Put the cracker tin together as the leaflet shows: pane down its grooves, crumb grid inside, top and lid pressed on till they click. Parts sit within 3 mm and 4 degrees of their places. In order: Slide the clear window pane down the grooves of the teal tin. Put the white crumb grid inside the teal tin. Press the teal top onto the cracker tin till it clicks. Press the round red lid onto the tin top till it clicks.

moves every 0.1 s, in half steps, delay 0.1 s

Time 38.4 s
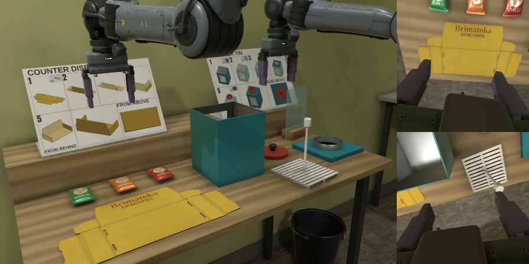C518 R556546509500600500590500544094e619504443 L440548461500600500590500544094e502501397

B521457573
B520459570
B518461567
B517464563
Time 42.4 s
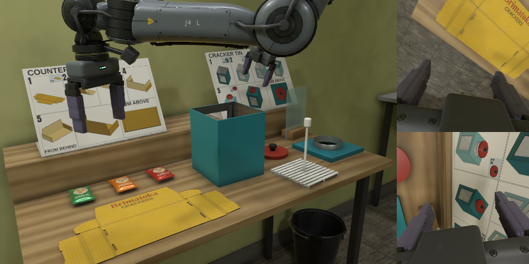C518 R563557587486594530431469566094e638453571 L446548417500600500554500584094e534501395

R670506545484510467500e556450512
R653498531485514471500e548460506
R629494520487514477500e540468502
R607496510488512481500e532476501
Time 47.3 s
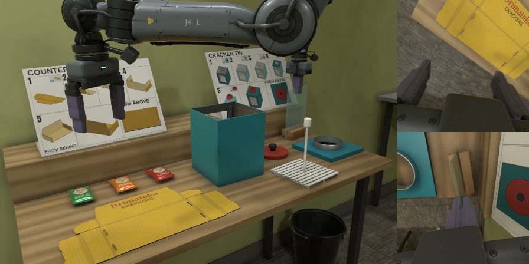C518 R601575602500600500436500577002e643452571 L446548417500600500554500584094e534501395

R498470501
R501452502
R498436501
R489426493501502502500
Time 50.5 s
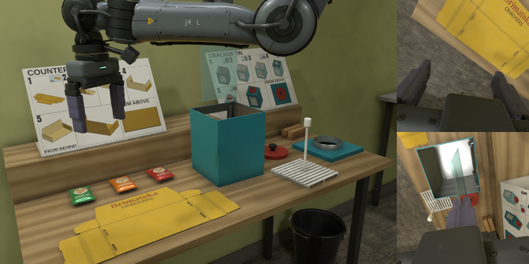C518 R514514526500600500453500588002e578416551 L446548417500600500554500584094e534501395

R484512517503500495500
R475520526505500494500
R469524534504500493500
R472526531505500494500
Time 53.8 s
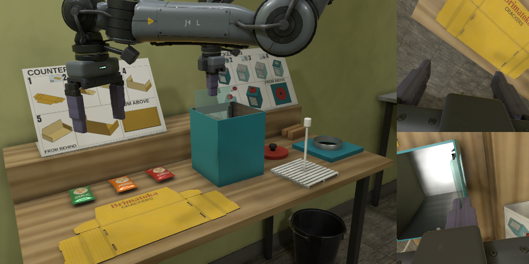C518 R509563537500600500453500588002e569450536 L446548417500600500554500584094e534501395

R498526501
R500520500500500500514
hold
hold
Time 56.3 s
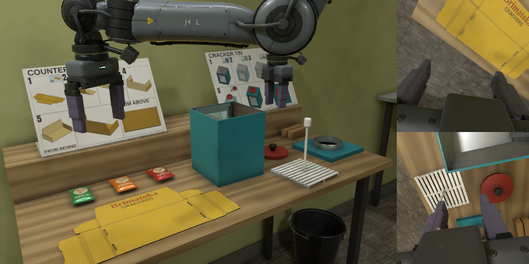C518 R565567516500600500453499588049e600451563 L446548417500600500554500584094e534501395

R583516469e549532510
R573514472e550534508
R552510480
R530506489
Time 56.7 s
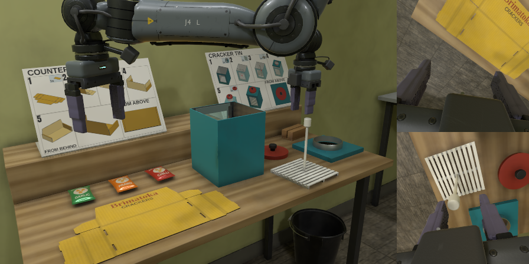C518 R582571509500600500453500588049e609457564 L446548417500600500554500584094e534501395

hold
R504500499
hold
hold
R496510499
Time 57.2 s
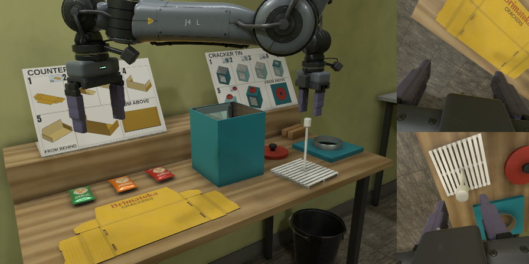C518 R585571508500600500453500588049e610457565 L446548417500600500554500584094e534501395

R493520496
R492530494
R492536494
R495534497
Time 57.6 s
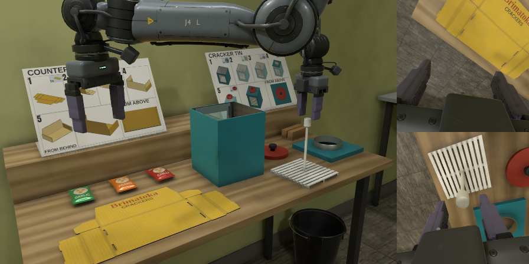C518 R583576508500600500453500588049e608461562 L446548417500600500554500584094e534501395

R498524501
R500512500
hold
hold
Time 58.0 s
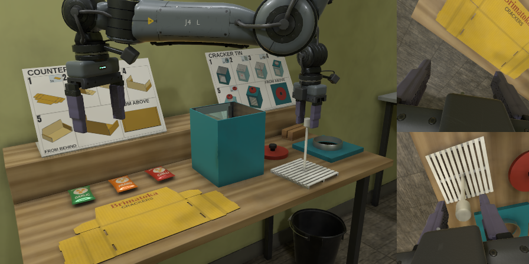C518 R583581507500600500453500588049e608463561 L446548417500600500554500584094e534501395

R501500502500500500460
R501500502500500500460
R500500500500500500460
hold
R500500500500500500460
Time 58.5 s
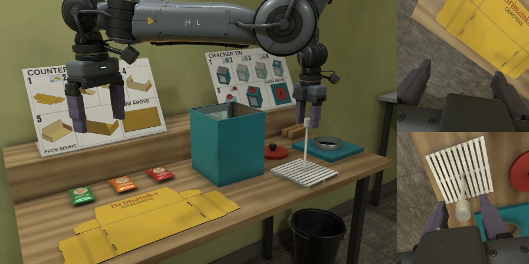C518 R583581507500600500453500588044e608463561 L446548417500600500554500584094e534501395

R500500500500500500470
hold
hold
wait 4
R500486500
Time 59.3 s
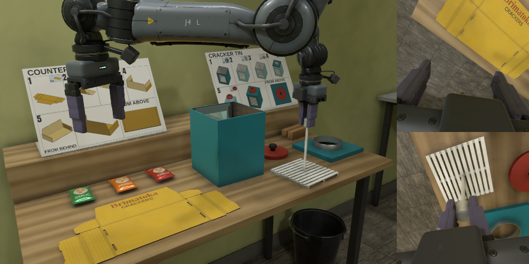C518 R583581507500600500453500588021e608463561 L446548417500600500554500584094e534501395

R500470500e497480509
R497446503e499466517
R494424508e504456522
R491410517e508444527
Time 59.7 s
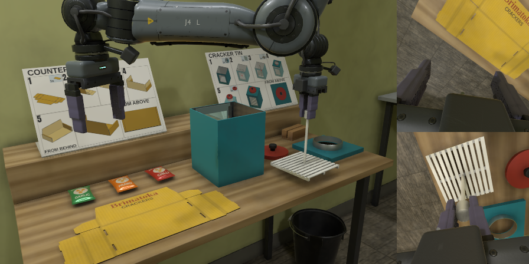C518 R582569508500600500453500588021e608456564 L446548417500600500554500584094e534501395

R484404524499502498500e508438527
R479402527499504498500e509436524
R478402530500504500500e515436523
R480402531500504500500e516434518
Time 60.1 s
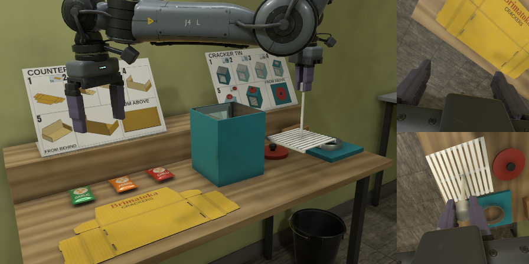C518 R578547514500600500455500589021e611442570 L446548417500600500554500584094e534501395

R480402529e515434514
R473402529500504500500
R466406527
R448418520501504502500e484436496 Le500500500
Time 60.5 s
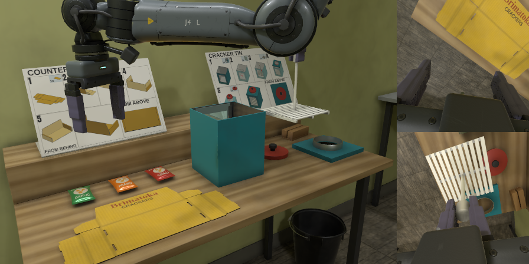C518 R573528520500600500457501590021e614431572 L446548417500600500554500584094e534501395

R426434512501504502500e456432484
R408462500500504500500
R399488491500504500500
R397506483
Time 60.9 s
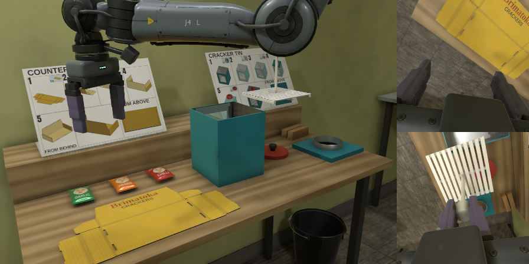C518 R554516521501600500460501592021e601419568 L446548417500600500554500584094e534501395

R398514480501502502500
R404516481501504502500e425508453
R416514484
R438510489501502502500
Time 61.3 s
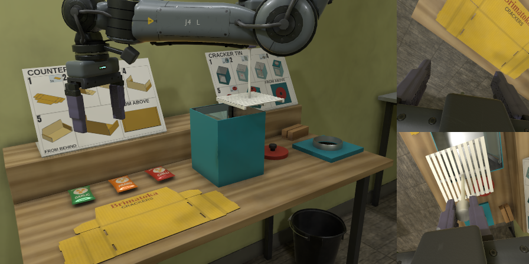C518 R532520517500600500462500593021e585421558 L446548417500600500554500584094e534501395

R465506494
R484502496
hold
hold
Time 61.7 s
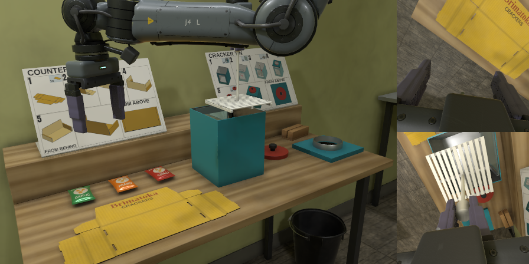C518 R528521516500600500463500593021e582422556 L446548417500600500554500584094e534501395

hold
R489500503
R475502506502500499500
R462512505
R458528506
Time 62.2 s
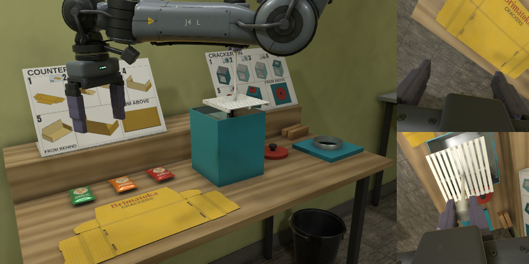C518 R524521516500600501463499593021e579423553 L446548417500600500554500584094e534501395

R474546504
R492560500
R500576500e490540486
R501588502e489546483
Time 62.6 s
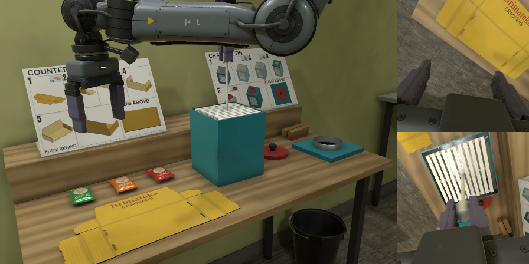C518 R519533517500600501463500593021e575431549 L446548417500600500554500584094e534501395

R500594500e492554481
R502594499e491558478
R502594499e492558473
R500594500e493558469
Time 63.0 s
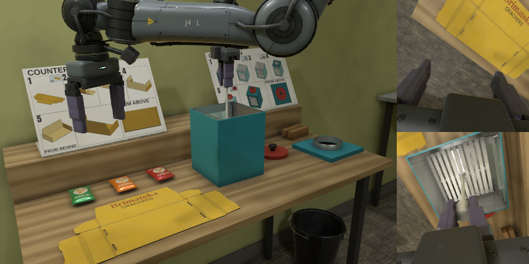C518 R519554517500600501463500593021e573444544 L446548417500600500554500584094e534501395

R500590500e494558466
R500582500e495554464
R500564500
R500544500
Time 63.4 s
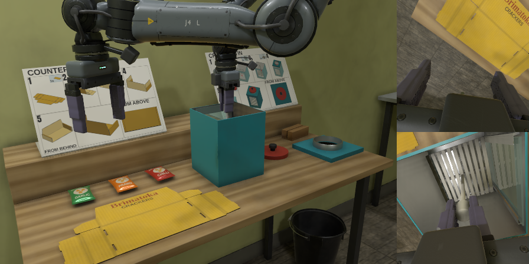C518 R519573517500600501463500593021e571456536 L446548417500600500554500584094e534501395

R500530500
R501520502
R500512500
R500506500500500500521
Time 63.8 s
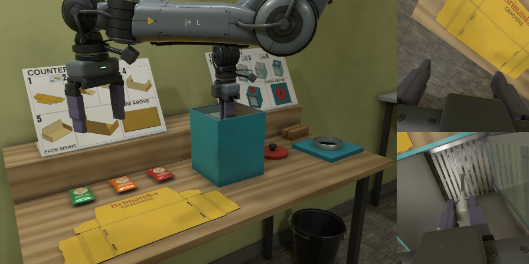C518 R519579517500600501463499593021e571459533 L446548417500600500554500584094e534501395

hold
hold
hold
hold
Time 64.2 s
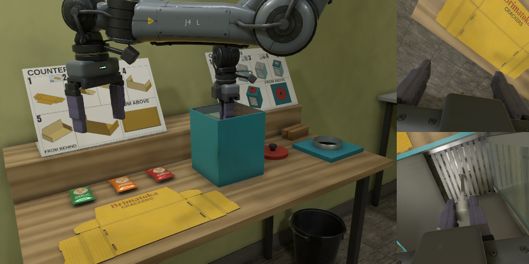C518 R519580517500600500462500593025e571460533 L446548417500600500554500584094e534501395

hold
hold
hold
R500486500
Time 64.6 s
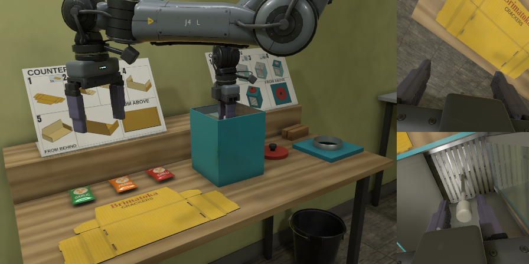C518 R519580517500600501463499593042e571460533 L446548417500600500554500584094e534501395

R500470500
R499446502
R501428502e503450537
R516424510500496500500e512440548
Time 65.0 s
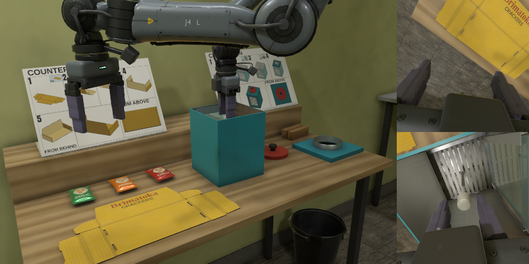C518 R519569517500600501463499593042e572452539 L446548417500600500554500584094e534501395

R540436521500488500488
R567472536499482498500
R587504545499476498500
R593520547500474500500
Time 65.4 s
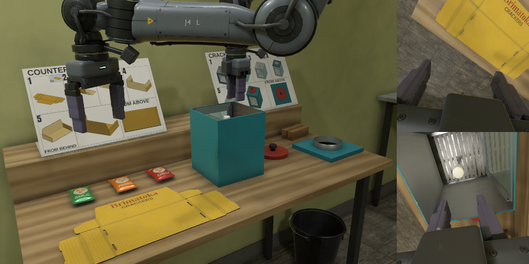C518 R533561524500600501451499587030e581444552 L446548417500600500554500584094e534501395

R594524549498474501500e575508557
R592530550498472501500e578514550
R592536548500472500500e579520541
R587542545500474500500e574524532
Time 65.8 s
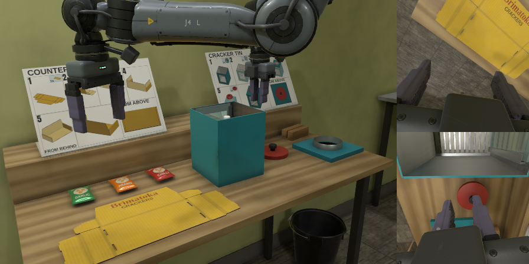C518 R553568535499600501433499575030e599446564 L446548417500600500554500584094e534501395

R584550544499474498500e576528525
R582554544500472500500e570530519
R580558543500472500500e569530513
R579562541500474500500e561530507
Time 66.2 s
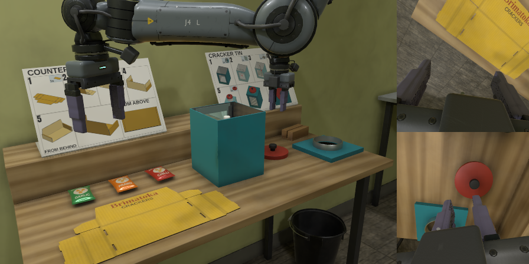C518 R572580545500600500419500559030e614453568 L446548417500600500554500584094e534501395

R577562542500474500500e559532501
R577562542500472500500e554530498
R577562542500472500500e551532495
R577562542501474502500
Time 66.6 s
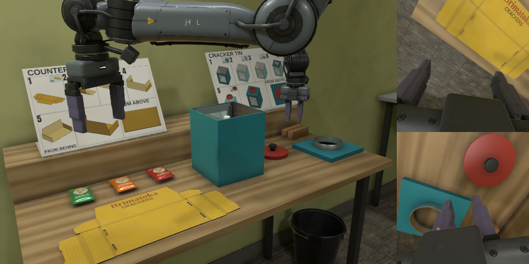C518 R589594554500600500409500541030e626460567 L446548417500600500554500584094e534501395

R577562540501474502500e536530489
R572558539500474500500e531532486
R564550533500478500500
R547536524500484500500
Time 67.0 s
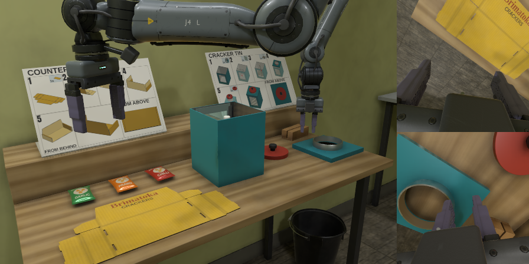C518 R605607562500600500403500523030e632467565 L446548417500600500554500584094e534501395

R527522515500490500500
R511510507
hold
hold
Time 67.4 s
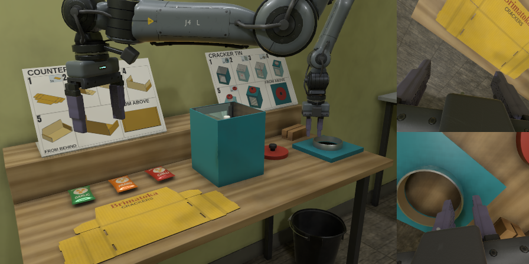C518 R609610564500600500402500519030e633468564 L446548417500600500554500584094e534501395

hold
R499508496
R500516492
R498526488
R499534490501500502500
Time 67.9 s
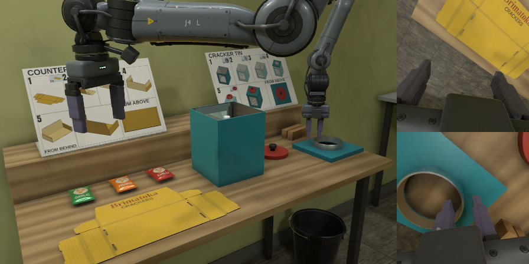C518 R609612563500600500402500519030e632471562 L446548417500600500554500584094e534501395

R500530494
R501520498
R499510502
hold
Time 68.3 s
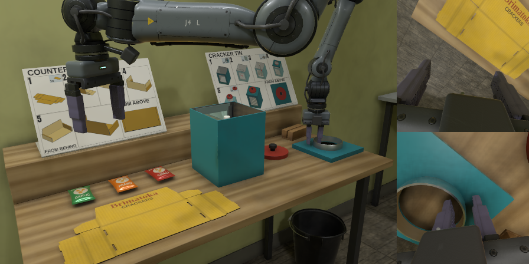C518 R608618562499600500402500519030e630476559 L446548417500600500554500584094e534501395

hold
R502500499500500500470
hold
hold
hold
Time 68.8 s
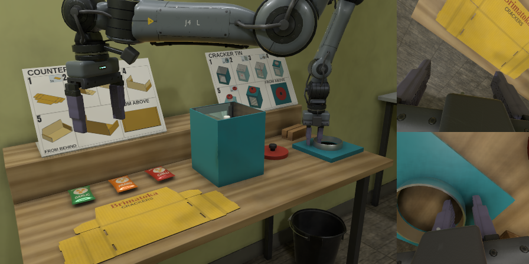C518 R609618562499600500402499519022e630476559 L446548417500600500554500584094e534501395

hold
hold
hold
hold
R498488501
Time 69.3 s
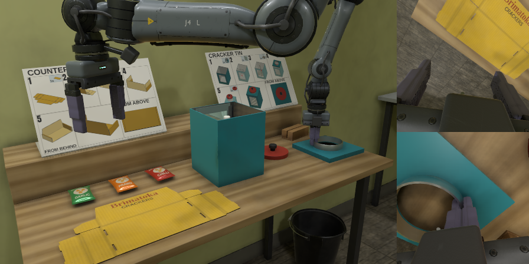C518 R609618562500600500402500519004e630476559 L446548417500600500554500584094e534501395

R498472499
R493446498
R481426493e513440538
R462420484
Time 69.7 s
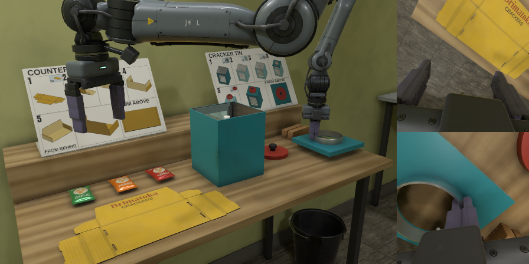C518 R607607561499600500402499519004e634467565 L446548417500600500554500584094e534501395

R444424473
R431428466499502498500
R429428465
R429428467
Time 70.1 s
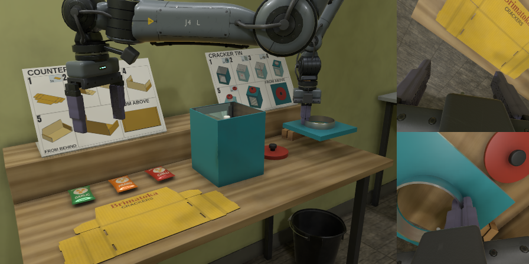C518 R592590555500600500402499520004e632458569 L446548417500600500554500584094e534501395

R431430466
R429430465500502500500
R429428465e459474504
R429428467e452474502
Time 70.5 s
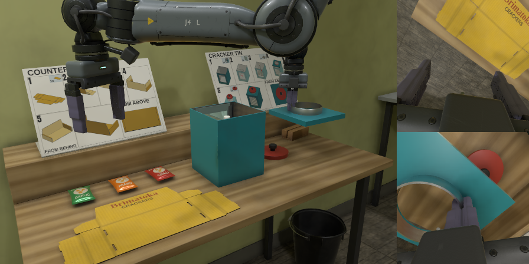C518 R577574547499600501402499521004e625452570 L446548417500600500554500584094e534501395

R428430467499502498500e449476498
R429432465e446478495
R424436462
R417448460500502500500
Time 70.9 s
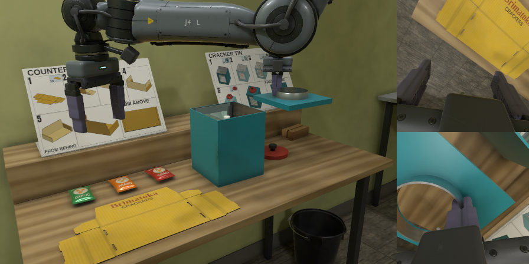C518 R563561540500600501402500522004e617448570 L446548417500600500554500584094e534501395

R412462457
R408478457
R405492455
R405504453500502500500e412510445
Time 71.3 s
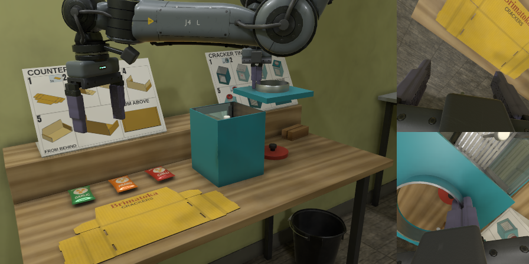C518 R543554531500600500403500522004e601447564 L446548417500600500554500584094e534501395

R409514454e416514437
R414516457e426518435
R424514462e437514437
R444510475e457508453
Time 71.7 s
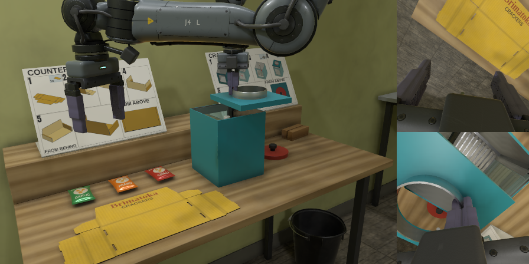C518 R521557520500600500403500523004e579451547 L446548417500600500554500584094e534501395

R467506487500502500500e474504470
R486502494
hold
hold
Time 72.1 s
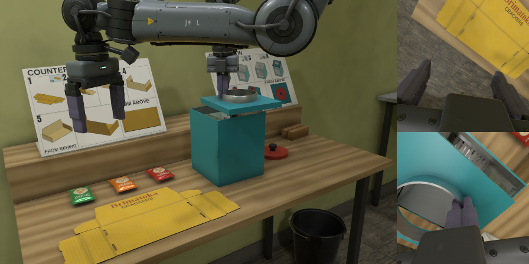C518 R517558518500600500403500524004e575452543 L446548417500600500554500584094e534501395

hold
R489500503500498500500
R475500506500496500500
R459502508499494498500
R452504512499494498500
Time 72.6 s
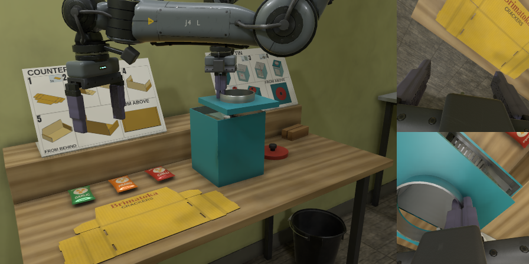C518 R513558519500600500402500522004e572452539 L446548417500600500554500584094e534501395

R463514509500496500500
R481526506
R494530502
R498526501
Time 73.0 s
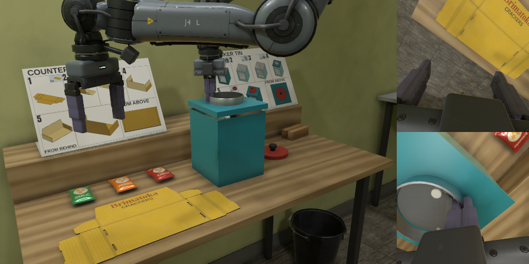C518 R506562521500600500402500520004e568455531 L446548417500600500554500584094e534501395

R498522501
R500520500
R500516500
R498516501
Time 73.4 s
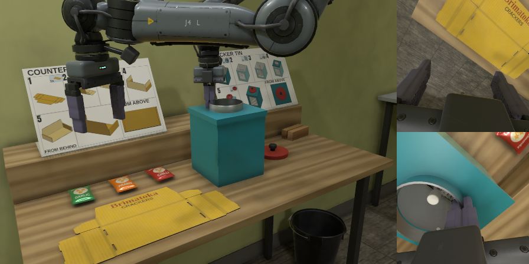C518 R506566521501600500402501520004e568457528 L446548417500600500554500584094e534501395

hold
hold
R500512500
hold
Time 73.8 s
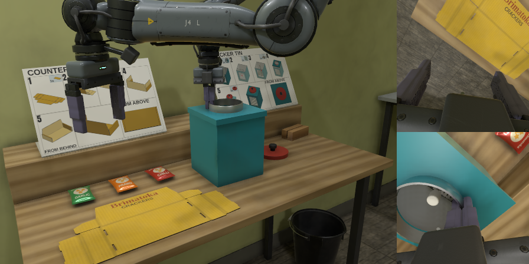C518 R506567521500600500402500520005e567458528 L446548417500600500554500584094e534501395

hold
R500508500
R500504500
R500500500
R500496500
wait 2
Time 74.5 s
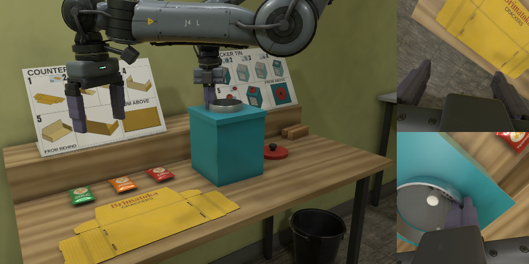C518 R506567521500600500402500520004e568458528 L446548417500600500554500584094e534501395

R500498500
R500500500500500500519
hold
hold
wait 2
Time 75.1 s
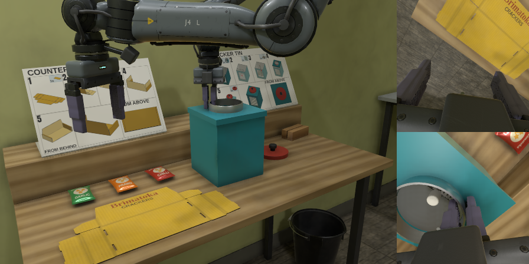C518 R506567521500600500402500520021e568458528 L446548417500600500554500584094e534501395

hold
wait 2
R500486500
R502470501
R506448507
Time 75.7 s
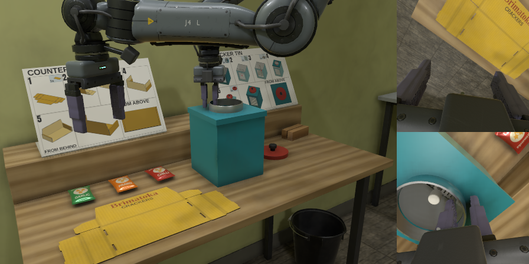C518 R506564521500600500402500520023e568456531 L446548417500600500554500584094e534501395

R521436513500500500531
R550456529
R581490547e563484584
R595510553e572490579
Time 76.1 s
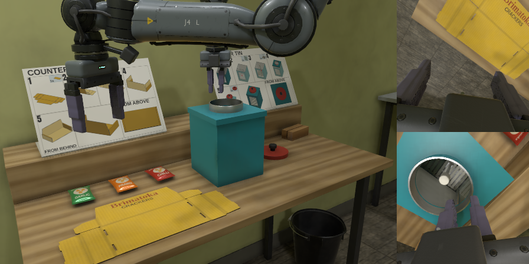C518 R517555527500600501402500519034e578450547 L446548417500600500554500584094e534501395

R593514553e576494571
R593518553e577496562
R593522552
R590534550
